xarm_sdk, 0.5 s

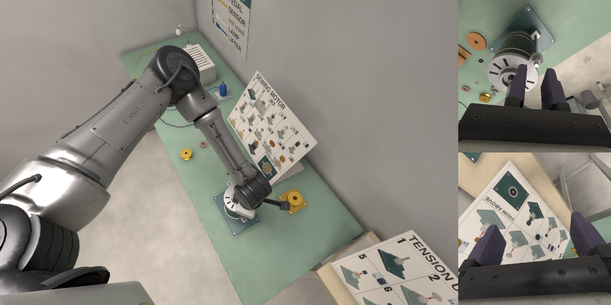R 326 -512 1108, 18 1 -98, -71 69 -13, 94. L 374 130 1039, 0 0 -100, -92 -40 0, 24. Base. Head 45 61. Camera 206 46 1731, 34 34 -88, 71 -71 0
right.set_servo_cartesian([325.6, -512.2, 1108.4, -172.6, 7.5, -132.9])
right.set_gripper_position(850)
left.set_servo_cartesian([374.3, 130.1, 1038.8, 180.0, 0.0, -66.6])
left.set_gripper_position(216)
base.move(0.0, 0.0, 0.0)
head.move(45.1, 61.1)

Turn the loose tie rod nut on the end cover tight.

right.set_servo_cartesian([326.0, -511.8, 1108.3, -172.6, 7.5, -132.9])
left.set_servo_cartesian([414.0, 151.6, 1075.6, 180.0, -0.1, -22.9])
